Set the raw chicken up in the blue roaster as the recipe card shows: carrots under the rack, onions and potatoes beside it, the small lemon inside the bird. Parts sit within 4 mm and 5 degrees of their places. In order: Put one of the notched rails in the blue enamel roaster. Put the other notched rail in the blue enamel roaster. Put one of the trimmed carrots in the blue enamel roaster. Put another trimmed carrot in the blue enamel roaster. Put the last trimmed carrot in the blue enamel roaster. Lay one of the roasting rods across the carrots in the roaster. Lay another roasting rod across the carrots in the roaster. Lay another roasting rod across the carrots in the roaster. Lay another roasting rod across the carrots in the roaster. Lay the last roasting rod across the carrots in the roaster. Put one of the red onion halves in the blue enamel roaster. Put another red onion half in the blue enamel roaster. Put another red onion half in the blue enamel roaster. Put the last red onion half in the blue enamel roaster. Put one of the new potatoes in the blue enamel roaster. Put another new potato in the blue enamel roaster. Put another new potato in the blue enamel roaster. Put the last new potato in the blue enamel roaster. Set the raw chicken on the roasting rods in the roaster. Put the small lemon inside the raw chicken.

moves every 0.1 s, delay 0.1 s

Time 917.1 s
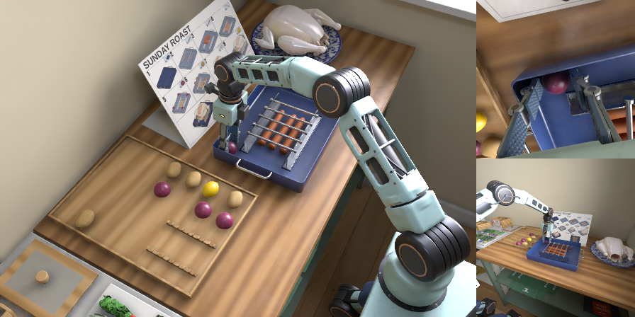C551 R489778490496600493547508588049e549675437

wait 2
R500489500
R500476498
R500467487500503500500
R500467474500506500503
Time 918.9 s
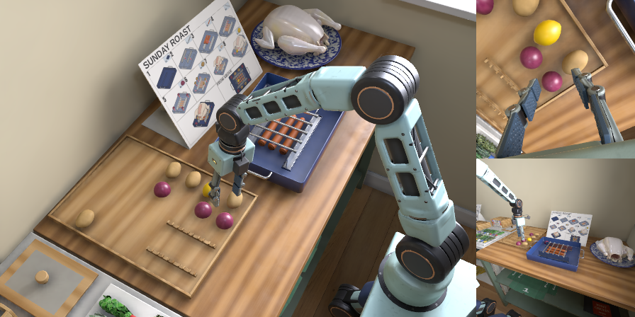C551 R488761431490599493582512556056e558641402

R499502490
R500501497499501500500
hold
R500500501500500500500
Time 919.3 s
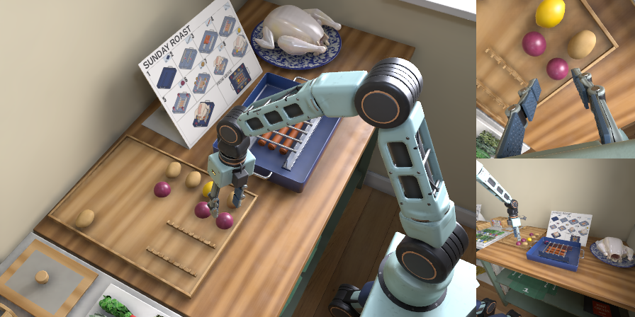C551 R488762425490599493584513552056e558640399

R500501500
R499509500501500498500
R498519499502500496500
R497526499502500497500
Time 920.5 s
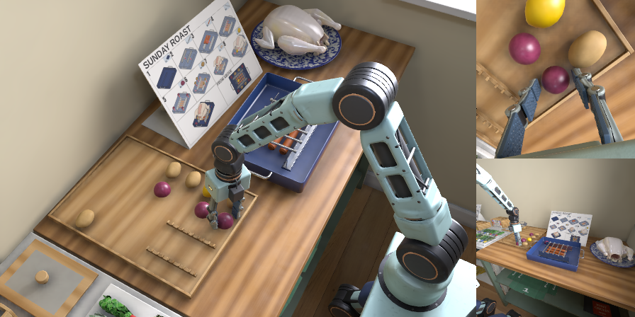C551 R487776425494600495585508552056e550645403

hold
hold
hold
hold
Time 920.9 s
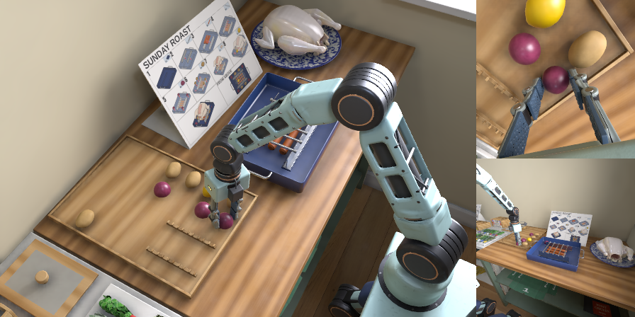C551 R487776425494600495585507552044e550645403

hold
R500500500500500500494
hold
hold
hold
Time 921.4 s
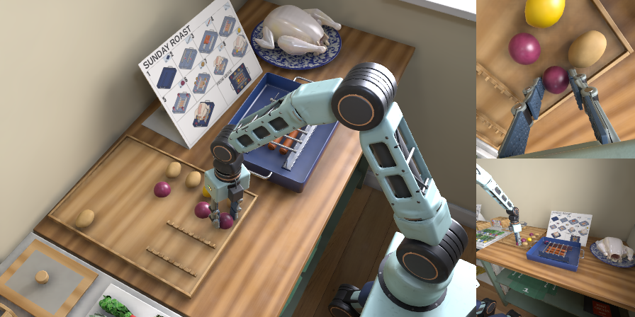C551 R487776425494600495585507552043e550645403

hold
R500493500
R501485501
R505473504500498500500
R511466508500497500500
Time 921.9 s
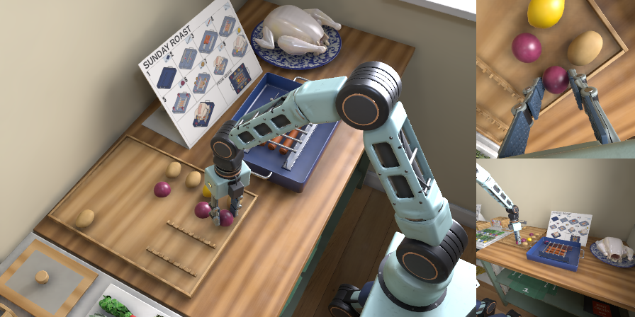C551 R488769426494600495584507553043e553643401

R522469516500494500500
R532479523500491500500
R536488527500489500500
R539494529500488499500
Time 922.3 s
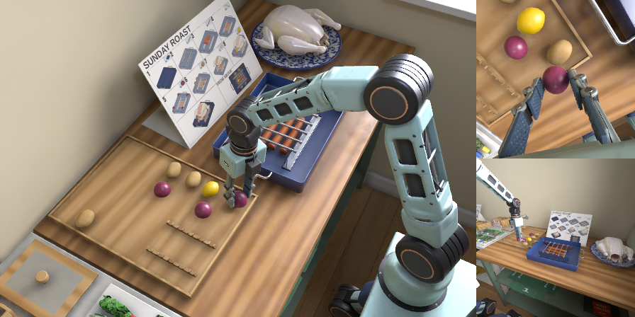C551 R498759433494600495578508562043e562638400

R540498529500488499500
R539500529500489500500
R539500529500489500500
R540501530501488499500
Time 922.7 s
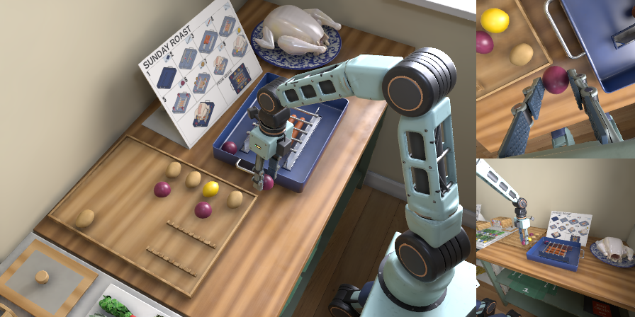C551 R515758446495600493566508574043e570636402

R540503529501488499500
R538506528500489500500
R534515525500490500500
R528523521501492499500
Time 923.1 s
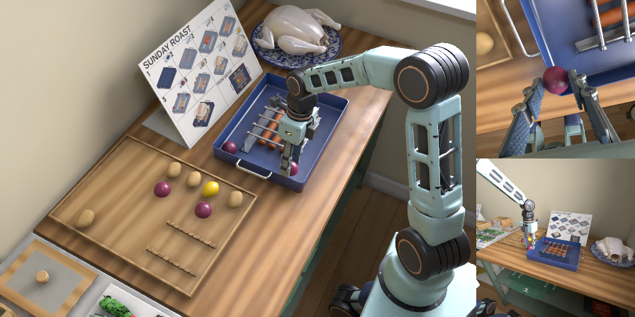C551 R534762460496600493551509586043e577637408

R516523512501495499500
R505518504
R501510501
hold
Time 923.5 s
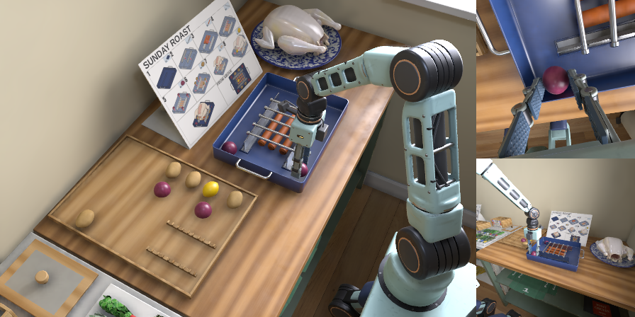C551 R538770463497600493547508588043e577640413

hold
hold
hold
R499506500
R499512500
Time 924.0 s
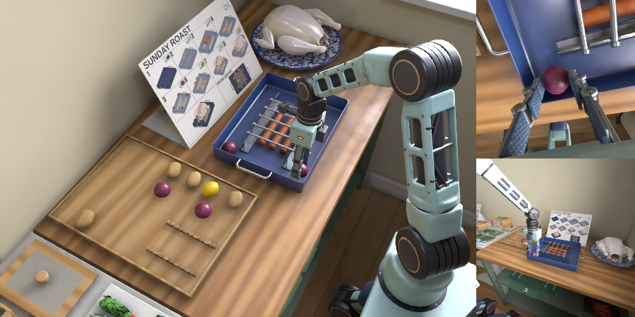C551 R538771463497600493547507588043e576641414

R500515500
R500514500
R500510500
R500507500
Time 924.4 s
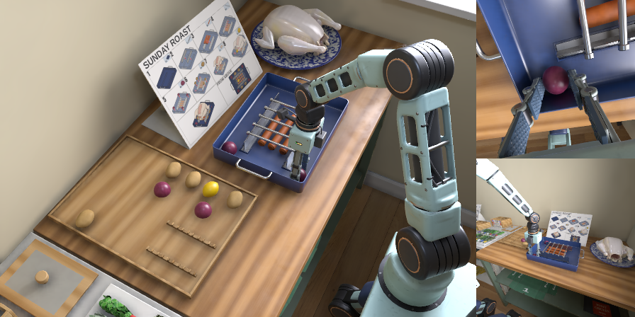C551 R538776463497600493547508588043e575642417

hold
R500501500500500500510
R500500500500500500506
hold
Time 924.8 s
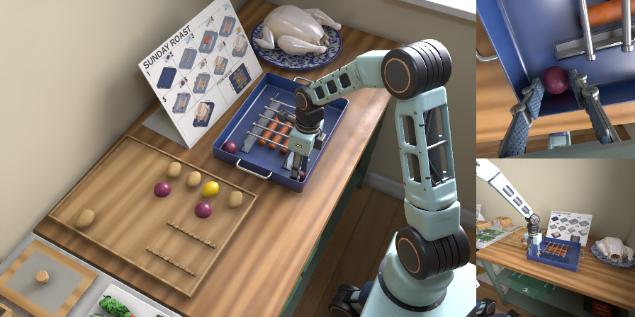C551 R538778463497600493547508588053e574643418

hold
hold
hold
R500488500e507495495
R499475499
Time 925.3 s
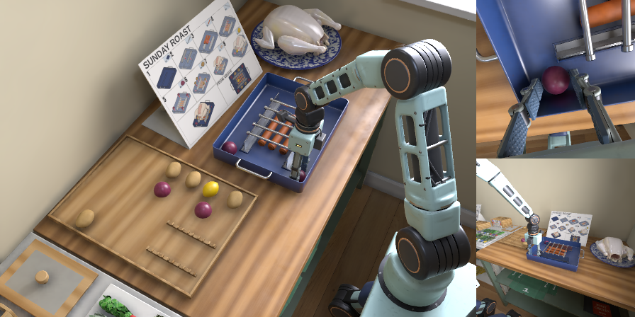C551 R538778463497600493547507588049e574643418

R492465496501503500500
R482464492501506499503
R469474486501510498500
R460488482502513498500
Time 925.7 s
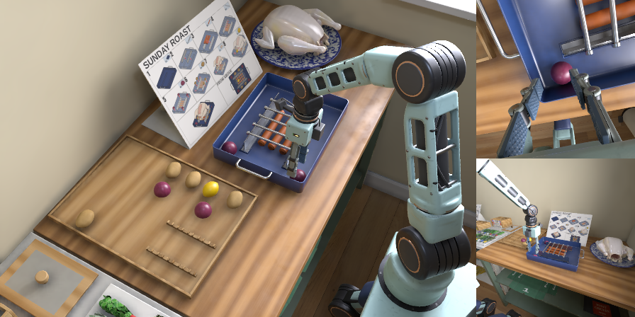C551 R533762461497600495553506585052e575638408

R455497481503514498500
R453499480503515498500
R454500480502516498500
R454500479502516498503
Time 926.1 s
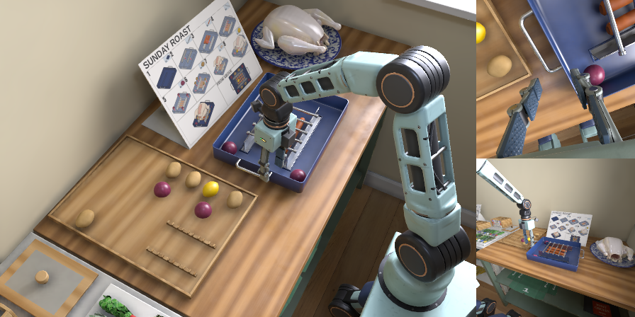C551 R513761452501600499570500571052e564639405

R454500480502515498500
R455500479502515497504
R455500480502515497500
R454501480502515498500
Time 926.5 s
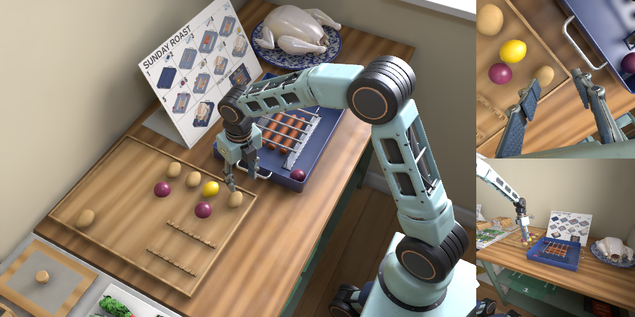C551 R493761443506600502585494553056e551644403

R454501480502515498500
R458502481502514497500
R468503485501511498500
R481504491500507499500
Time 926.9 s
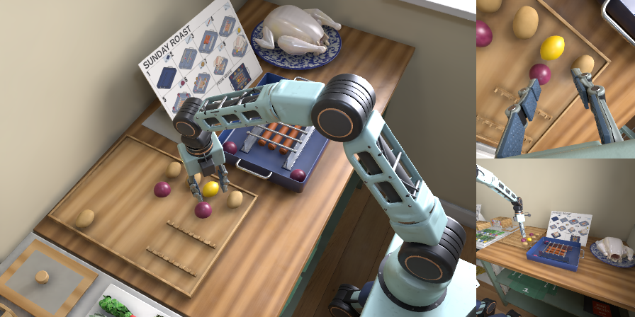C551 R475761435511599503593489535056e539651401

R491502497
hold
hold
hold
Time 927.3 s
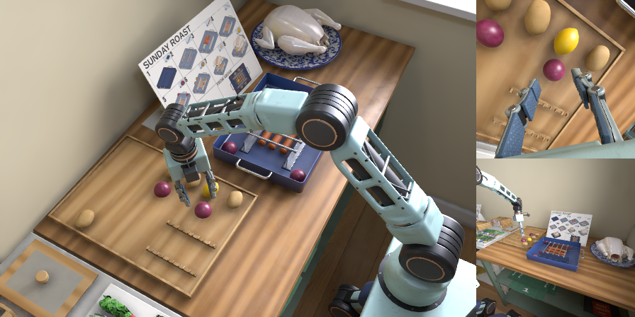C551 R470762433512599502595488529056e535655400

R501509500
R501519500
R502526500
R502526500
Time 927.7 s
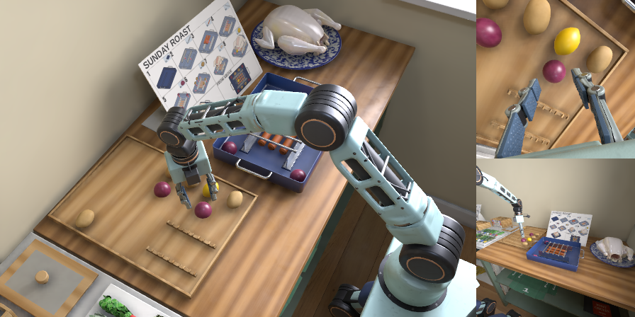C551 R470768433512599502595488529056e533657401

R501520500501500501500
R500512500
R500505500
hold
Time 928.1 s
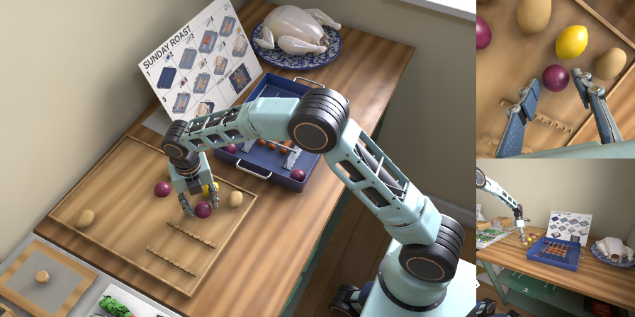C551 R471775433511599503595488529056e532659402

hold
R500500500500500500483
hold
hold
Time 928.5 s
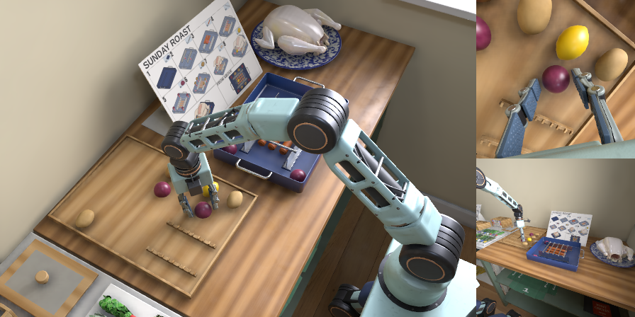C551 R471775433511599503595488529054e532659402

hold
hold
hold
hold
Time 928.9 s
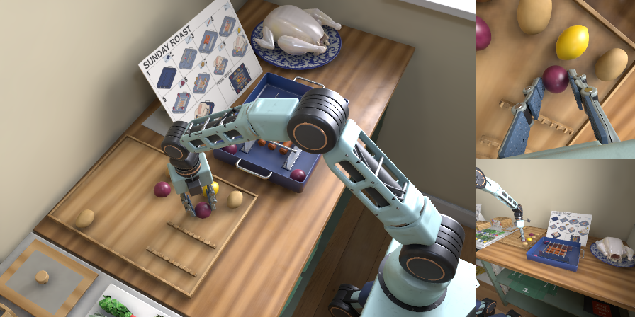C551 R471775433511599503595488529042e531659402

R500500500500500500495
hold
hold
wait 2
R500492500
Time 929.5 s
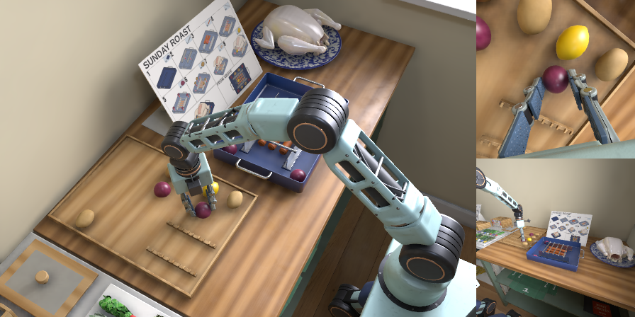C551 R471775433511599503595488529042e531659402

R501483501
R506472506500499500500
R514466513500497500500
R526474523500494500500
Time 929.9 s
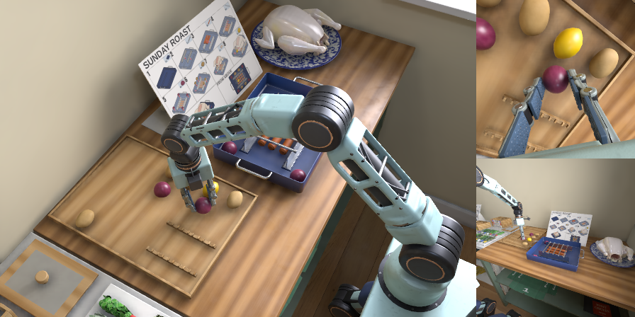C551 R472768434511599503595488530042e534656401

R536487531500492499500e525486512
R539496535500491499500
R539499536500491500500
R539500535500491500500
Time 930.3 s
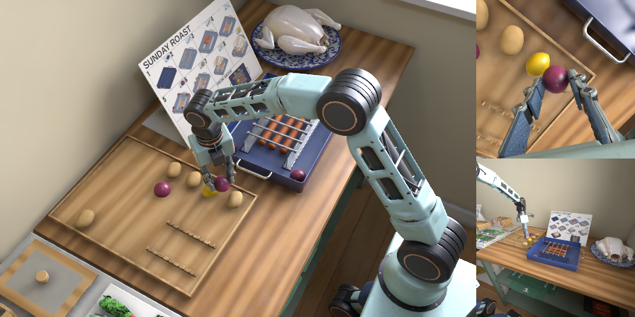C551 R486761446511599504591488540042e545649405

R539500535500491499500
R540501536500491499500
R539500535500492500500
R539499535500492500500
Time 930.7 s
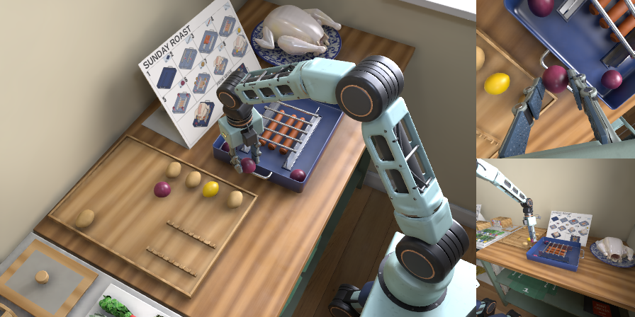C551 R505761464510599505583489554042e556646411

R539500535501491499500
R539501535501491499500
R539500535500491500500
R540499536500491500500
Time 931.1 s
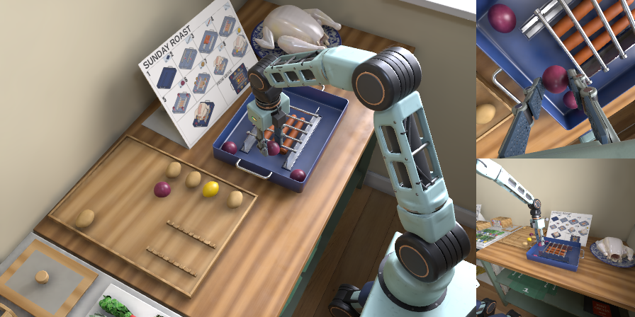C551 R523761479509599507575489565042e564645417

R540500536501491500500
R539500535501491500500
R539500536501491499500
R539500536500491499500
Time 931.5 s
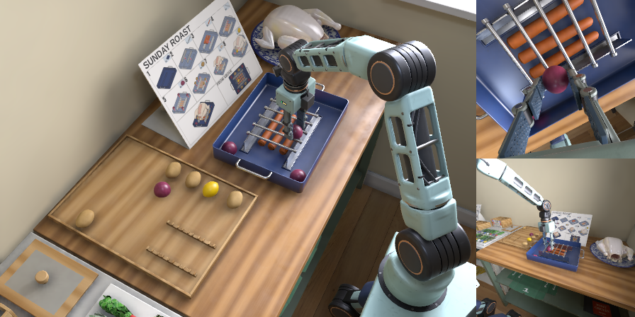C551 R538761493507599508567489573042e570647421

R538500535500491500500
R539500535501491500500
R539501534501491500500e522512519
R537507533501492500500
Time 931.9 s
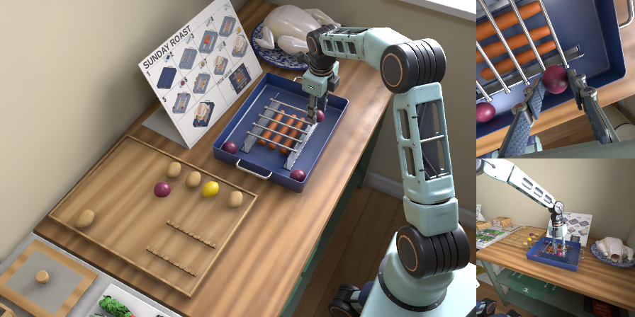C551 R558761511506599509555489583042e581652432

R533514530501493500500
R521518519501495499500
R508518507
R501511501
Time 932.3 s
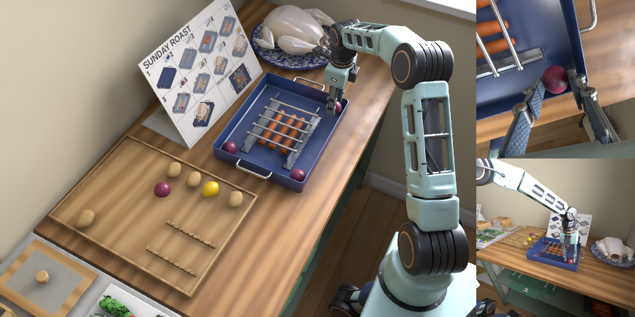C551 R570768521505599510547489588042e585659438

hold
hold
hold
R499506500
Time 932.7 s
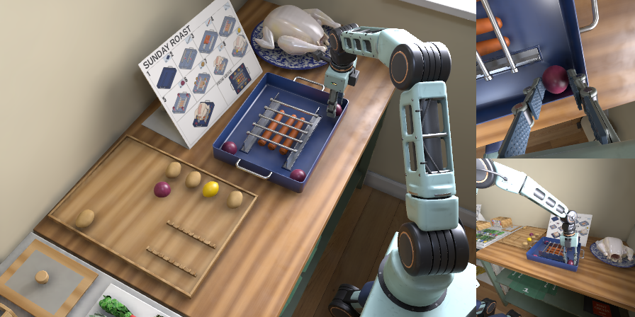C551 R570769521506599511547488588042e585659439

R499513500499500501500
R500516500
R500514500
R500511500
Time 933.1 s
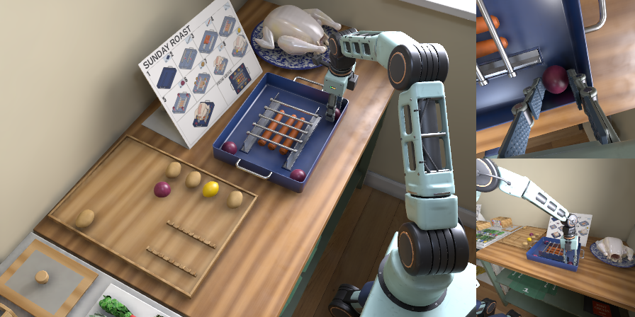C551 R569775521505599510547489588042e585662441

R500507500
R500503500
R500501500500500500510
R500500500500500500507
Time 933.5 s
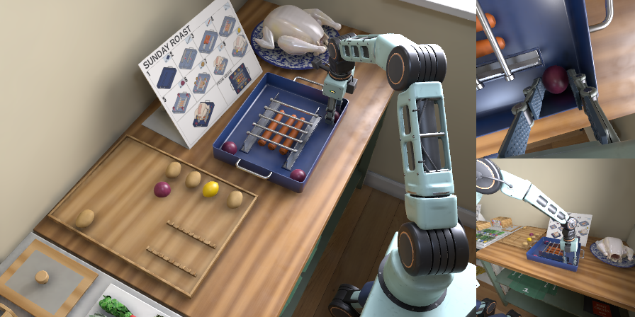C551 R569777521505599510547489588044e585662442

hold
hold
hold
hold
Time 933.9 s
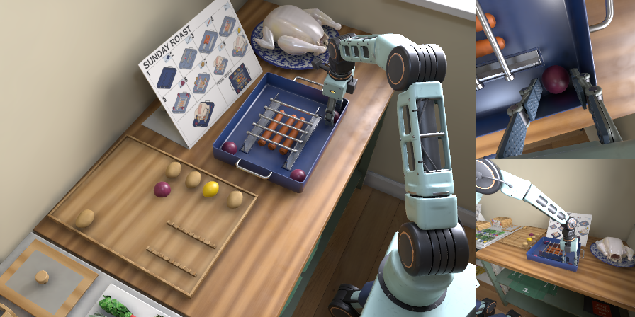C551 R569777521505599510547489588049e585662441

hold
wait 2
R500486500
R498472499
R489463494500497501500
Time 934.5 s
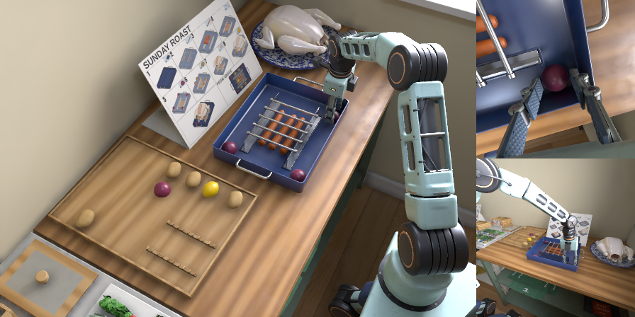C551 R569773522505599510547489588049e585661441

R478464487500493501500
R466476480501490501500
R457490475501487502503
R453498474500486502500
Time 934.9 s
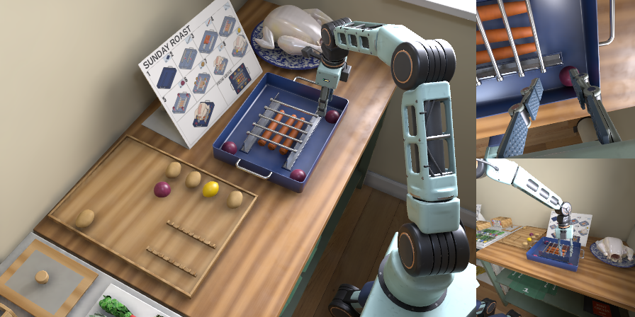C551 R555761513501599512534488593049e583652431

R452499473500485502500
R452500473500485502500
R452500473500485503500
R451500473500485503500
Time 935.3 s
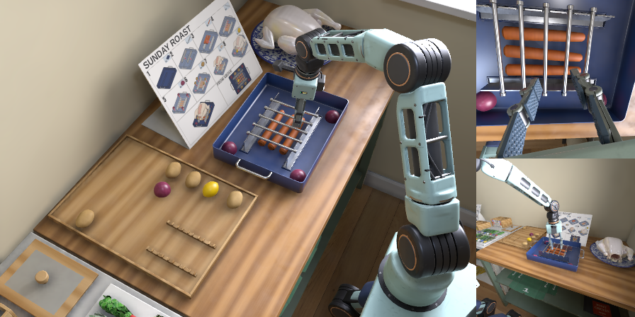C551 R537760503496599512515489598052e579649428

R452500472500485502500
R453500473500486502500
R453500473500486503500
R453500473499486503500
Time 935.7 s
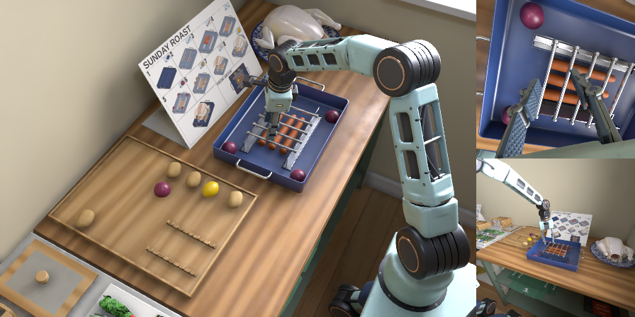C551 R513760489490599511490488599052e572648424

R453500473499486503503e489506503
R452500473499485502500
R453500474499485502504
R452500473499485503500
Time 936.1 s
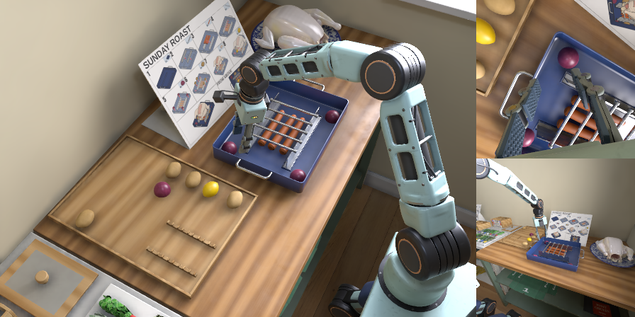C551 R494760479485599507471489595056e567650425

R453500473499486503500
R453500473499486503500
R453500473499486503500
R452500472499485502500
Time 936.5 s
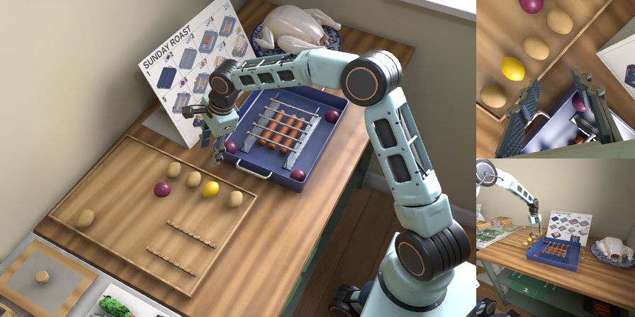C551 R473760467481598501451489587056e559655426

R452500473499485502503
R453501473499486503500
R456502474499487503500
R467503481499490502500
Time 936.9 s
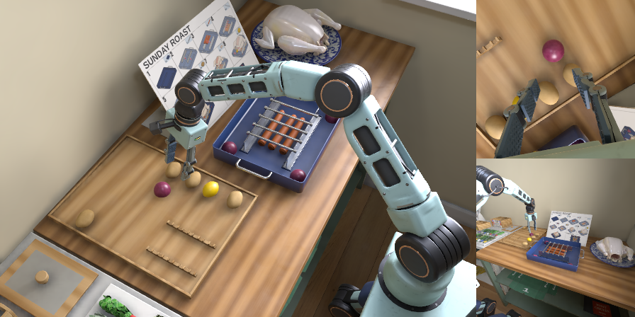C551 R450760453478597494432489572059e544666426

R478504488499493501500
R490502495
hold
hold
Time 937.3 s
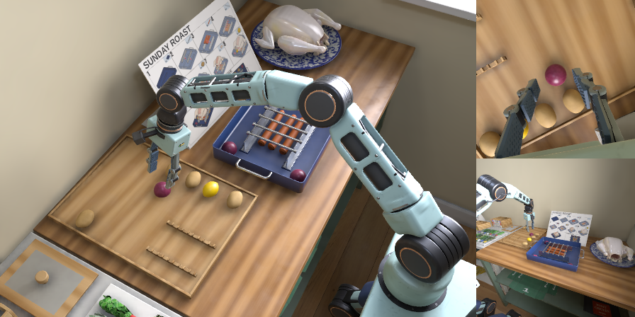C551 R444762450478597492427489568059e540670426

hold
R499510500
R498520499
R497526499
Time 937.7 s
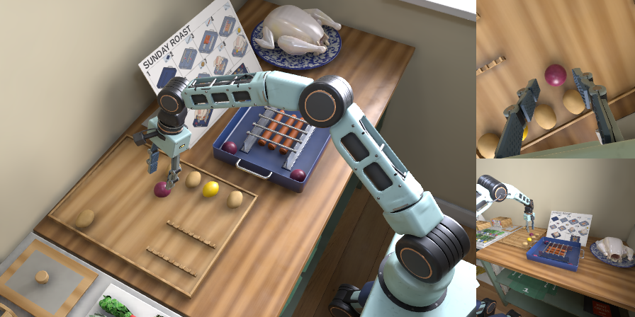C551 R444766450477597492428489568059e539672427

R497525500
R497521499
R498512499
R499505499
